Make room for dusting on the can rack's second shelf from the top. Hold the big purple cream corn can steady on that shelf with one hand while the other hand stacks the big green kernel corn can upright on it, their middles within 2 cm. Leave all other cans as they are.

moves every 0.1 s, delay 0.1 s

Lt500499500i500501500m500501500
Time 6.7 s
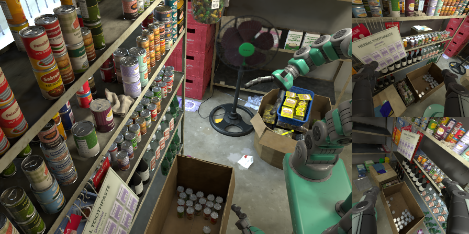C543 R586690482424551460439463570126t500425646i512574647m488574647e660620461 L528690346444548567575497566126t500575645i512426647m488426647e628640294

R496499499t500506500i500494500m500494500 L497499502t500494500i500506500m500506500
R489497498499501500500t500512500i500489500m500489500 L493497505500499500500t500488500i500512500m500512500
R478495495497502501500i500489500m500489500 L486495509500498501500t500488500i500512500m500512500
R467493492496503501500t500510499i500490499m500490499 L480492514501498501500t500490500i500511500m500511500
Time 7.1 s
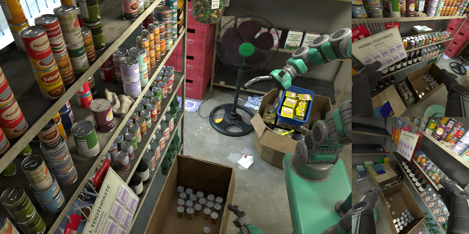C543 R582689481423551460439464571115t500433646i512566647m488566647e660620461 L526689348443548567575497566115t500567646i512435647m488435647e627640294

R459491491495504501500t500507500i500490500m500490500e482499499 L475490518501498501500t500493500i500510500m500510500
R455490490494504501500t500506500i500496500m500496500e468497493 L471489520501497502500t500495500i500504500m500504500
R454490491495505501500t500505500i500495500m500495500e472498496 L468488521501496502500t500495500i500504500m500504500
R454490491495505501500t500501501i500495500m500495500e484500503 L468487522501496502500t500503500
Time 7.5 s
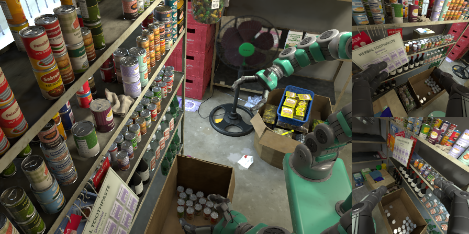C543 R565685477421547460443469576097t500442646i512556647m488556647e652620461 L514685355440547565573497569096t500558646i512444647m488444647e618637297

R453489490494505502500t500497500i500498500m500498500e489500510 L468488522501496503500i500499500m500499500
R451489489494505502500t500502500i500499500m500499500e487500513 L466488523501495503500t500499500i500502500m500502500
R450490488494505502500t500510500i500492500m500492500e484500515 L466488524501496502500t500492500i500505500m500505500
R448490488494505502500t500501500i500500499m500500499 L464487524501496502500t500498500i500499500m500499500
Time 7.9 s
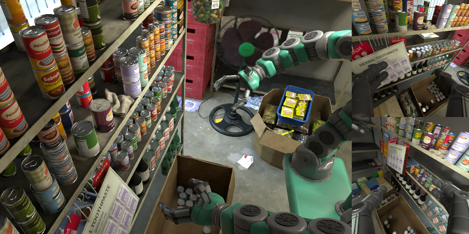C543 R545681473418542461448475582093t500443646i512553647m488553647e645619465 L500680365436545562569498572096t500558646i512446647m488446647e606633304

R448490488494506501500t500500499i500501500m500501500 L464486523502495503500t500497500i500502500m500502500
R449490488495506501500 L465488524502495503500t500487500i500509500m500509500
R449490488495506502500e471502513 L464490525501496503500t500499500i500501500m500501500
R448491489494505502500e466503508 L464490524501496503500t500501499i500498500m500498500
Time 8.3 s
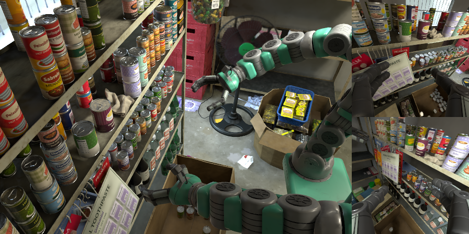C543 R523676467415538462453482586090t500445645i512553647m488553647e635619471 L485674375432542560565498576081t500549646i512451647m488451647e593630313

R449492489494505502500e463503503 L464489524501495503500t500506499
R448491488494506502500e462504503 L464491524501495502500
R447492488494506502500e462505506 L463492524501496502500
R448493487494505502500e461507506 L463493524502496503500
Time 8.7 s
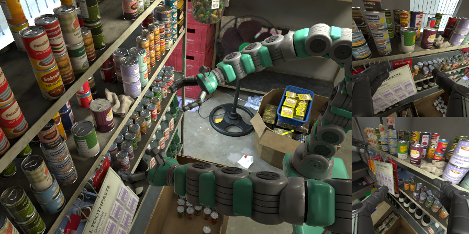C543 R501673462413533465459489591091t500445645i512553647m488553647e619620473 L470670385428541556561499579089t500554645i512447647m488447647e580628324

R448494489494505502500e460508504 L464495524502495503500
R449495488494505503500e460510502 L464498522501495503500
R452498489494506502500 L468499521501496502500
R461499490495505502500 L474503516501497502500
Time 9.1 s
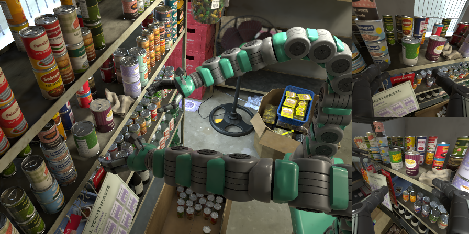C543 R480671456410529467465496594091t500445645i512553647m488553647e601623474 L455668395424537552557500583090t500554645i512447647m488447647e568628337

R472502493497503502500 L481504511
R485502496 L491501505
R495499499499501501500
L500500500
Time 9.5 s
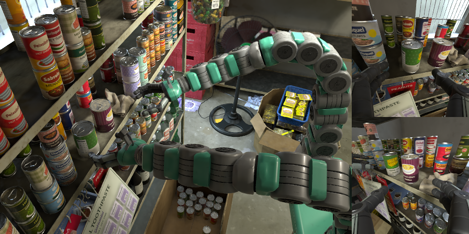C543 R470671454409526469468500595091t500445645i512553647m488553647e591627473 L448669399422536551555500584090t500554645i512447647m488447647e561631343

hold
R500499501
hold
R492502499 L496502503
R481505496 L490505509
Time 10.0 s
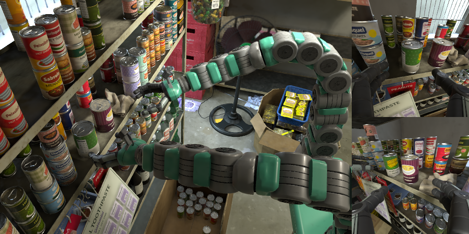C543 R470671454408526470469500595091t500445645i512553647m488553647e591627473 L448669399422536551555500584090t500554645i512447647m488447647e561631343

R470509493 L483509515
R463512490500499500500 L478512518
R458513488 L474512519500500501500
R457512487t500502500i500499500m500499500 L473511519t500495500
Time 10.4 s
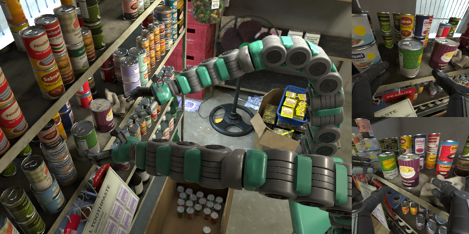C543 R459674451409526469468500595091t500445645i512553647m488553647e580631471 L442673405422536551555500584090t500554645i512447647m488447647e554634348

R459513487t500506500i500495500m500495500 L475513518t500494500i500504500m500504500
R463510488 L478510515
R472508491i500495500m500495500 L484506510i500504500m500504500
R481504494 L490506508t500502500i500500499m500500499
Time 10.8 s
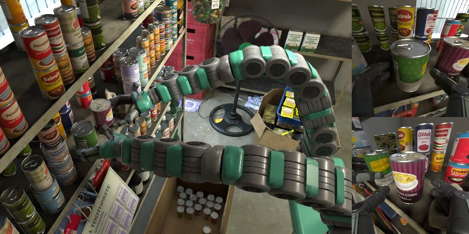C543 R442679445409526468467500594083t500450645i512550647m488550647e564638467 L431677412422536551555500584082t500549645i512449647m488449647e545640357

R489503496t500497500i500499500m500499500 L495502504t500493500i500507500m500507500
Rt500506501i500494500m500494500 Lt500501500i500502500m500502500
Rt500501500i500499500m500499500 L500499500t500494500i500506500m500506500
Rt500507500i500495500m500495500 Lt500502500i500499500m500499500
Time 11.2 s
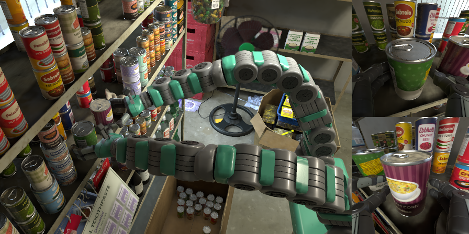C543 R436681443409526469468500595080t500450645i512547647m488547647e559641465 L428679414422536551555500584075t500546645i512454647m488454647e542642359

R500500500t500499500i500499500m500499500 Lt500502500i500501500m500501500
Rt500503500i500495500m500495500 Lt500498500i500505500m500505500
Rt500503500i500495500m500495500 Li500505500m500505500
Ri500495500m500495500 Lt500496500i500505500m500505500
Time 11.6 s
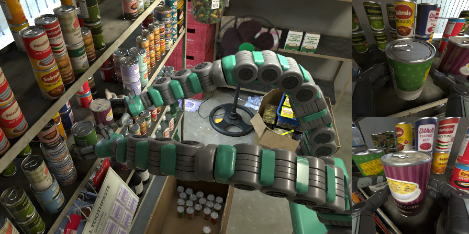C543 R436680443409526469468500595071t500454646i512543647m488543647e559641465 L428679414422535551555500584073t500546646i512456647m488456647e542642359

Rt500499500i500495500m500495500 L500500500t500495500i500499500m500499500
Rt500499500i500495500m500500499 Lt500495500
Rt500509499i500494499m500494499 Lt500498500i500502500m500502500
Rt500523497i500486498m500486498 Lt500487498i500512499m500512499
Rt500534493i500478496m500477496 Lt500475495i500522497m500522497
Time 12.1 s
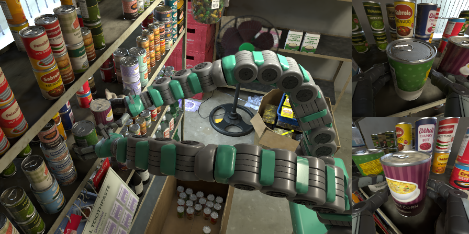C543 R436680443409526469468500595066t500455645i512538647m488539646e559641465 L428679414422535551555500584068t500542646i512457647m488457647e542642359

Rt500533492i500477495m500477495 Lt500469491i500525495m500525495
Rt500533491i500475494m500474495 Lt500469492
L500494500t500467491i500526495m500526495
L500487500501501500500t500468491
Rt500532492i500474494 L501473501
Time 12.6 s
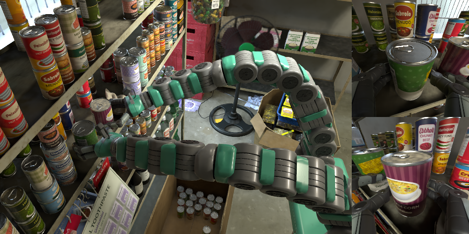C543 R436680443409526469468500595064t500458645i512539647m488539646e559641465 L428677414422536551555500583063t500540645i512460647m488459646e542642359

L502461503500502500500
L503454507500502500500
L505453512500503500500
L505459516
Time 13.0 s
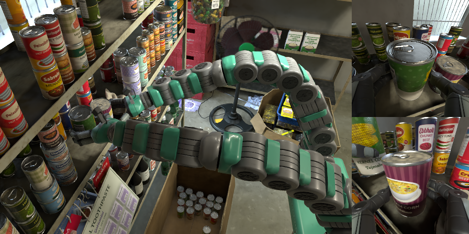C543 R436680443409526469468500595064t500458645i512538647m488539646e559641465 L429661416423535554557500582063t500540645i512460647m488459646e543636362

L506471517
L504484512
hold
L500499501
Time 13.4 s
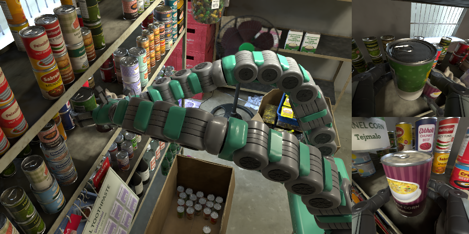C543 R436680443409526469468500595064t500458645i512538647m488539646e559641465 L431651422424536554558500581063t500540645i512460647m488459646e545632367

hold
L500499500500501500500
L502498506
L504497515500501500500
L507496526500502501500
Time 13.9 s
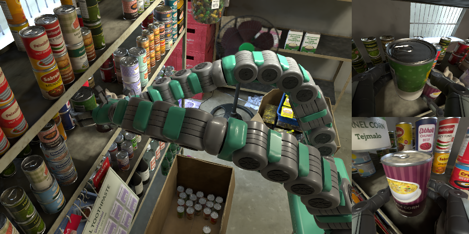C543 R436680443409526469468500595064t500458645i512538647m488539646e559641465 L431650423425536555559500581063t500540645i512460647m488459646e544632367

L509497534500503500500
L510498535
L509500529500502500500
L507502521
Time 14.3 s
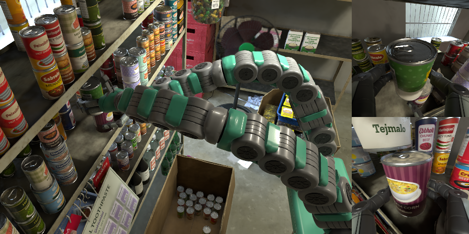C543 R436680443409526469468500595064t500458645i512538647m488539646e559641465 L434650436426536557561500579063t500540645i512460647m488459646e545632375

L504504513
L502505505
L501505501
L500503500
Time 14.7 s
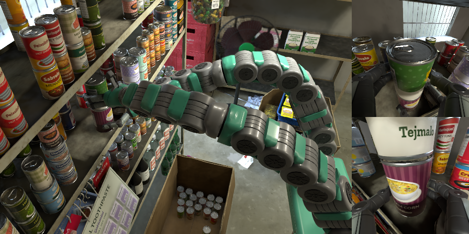C543 R436680443409526469468500595064t500458645i512538647m488539646e559641465 L436651442427536558562500578063t500540645i512460647m488459646e546633379

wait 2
L500502500t500471493i500523496m500524496
Lt500487498i500511499m500511499
Lt500501500i500500501m500500501
Lt500501500i500499500m500499500
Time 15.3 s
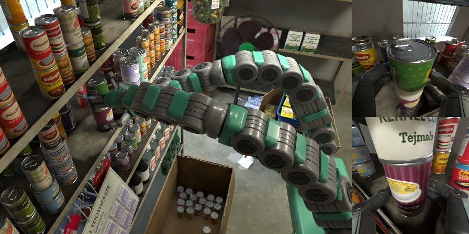C543 R436680443409526469468500595064t500458645i512539647m488539646e559641465 L437652442427535558562500578064t500541645i512460647m488459646e546633379

Lt500501500i500498500m500498500
Lt500501500i500498500m500498500
Lt500503500i500496500m500496500
Lt500506500i500496500m500496500
Lt500504501m500497500
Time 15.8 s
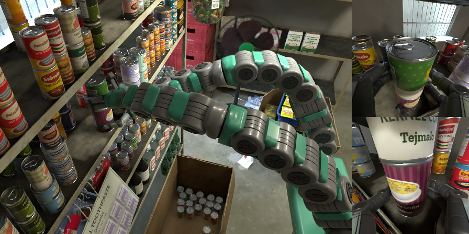C543 R436680443409526469468500595064t500458645i512538647m488539646e559641465 L436653442427536558562500578071t500544645i512456647m488455647e546633379

Li500499500m500499500
Rt500529493i500477495m500476496 Lt500501500i500499500m500499500
Rt500514498i500489499m500489499 L503499497t500506500i500493500m500494500
Rt500499500i500500501m500500501 L507498493t500507500m500493500
Rt500499500i500501500m500501500 L516496487t500506500
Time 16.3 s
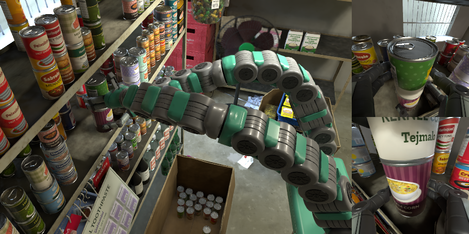C543 R436680443409526469468500595064t500458645i512539647m488539646e559641465 L437652442427536558562500578079t500549646i512453647m488453647e547633378

Rt500499500i500502500m500502500 L524494481t500500499i500500499m500500499
Rt500499500i500502499m500502499 L533490474t500504500i500496500m500496500
Rt500497500i500504500m500504500 L538491470t500510500i500490500m500490500
R504499502t500491500i500510500m500509500 L539490470t500511500i500489500m500489500
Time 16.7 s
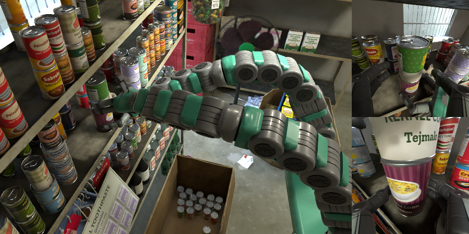C543 R436680443409526469468500595069t500455645i512541647m488542647e559641465 L446650434427535558562500578088t500553645i512448647m488448646e556626370

R509497503t500489500i500512500m500511500 L536491470
R519494506t500493500 L531492474
R530493510t500501500i500501500m500501500e527485507 L524493481
R539490514t500498500i500503500m500504500 L515497488
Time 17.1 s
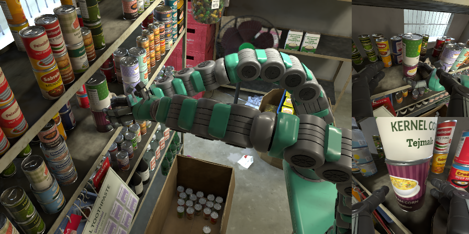C543 R440679445409525469468500595089t500445645i512552647m488551647e563639467 L462646422426535558562500578109t500564645i512438647m488438647e571619358

R546486516t500495500i500506500m500506500 L508498493
R545488516 L503498497
R540488514
R526494509
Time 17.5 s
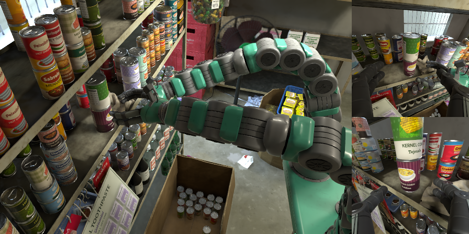C543 R458674451408525469468500595097t500442645i512556647m488556647e580631472 L466645419427535558562500578109t500564645i512438647m488437647e576617354

R511497504
hold
R500501500
hold
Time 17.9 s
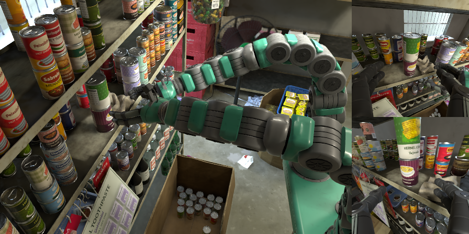C543 R465672453408525469468500595100t500441645i512558647m488558647e586629474 L466645419427536558562500578109t500564645i512438647m488437647e576617354

hold
hold
hold
hold
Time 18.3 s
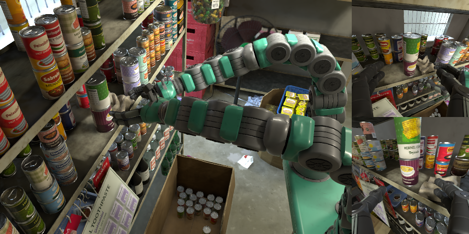C543 R465672453409526469468500595100t500441645i512558647m488558647e586629474 L466645419427536558562500578109t500564645i512438647m488437647e576617355

hold
hold
hold
hold
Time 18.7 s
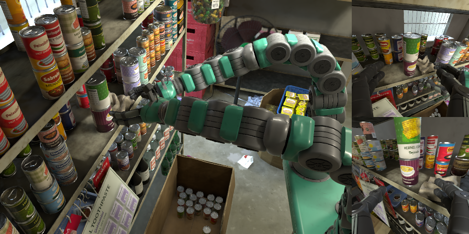C543 R465672453409526469468500595100t500441645i512558647m488558647e586629474 L466645419427536558562500578109t500564645i512438647m488437647e576617355

done
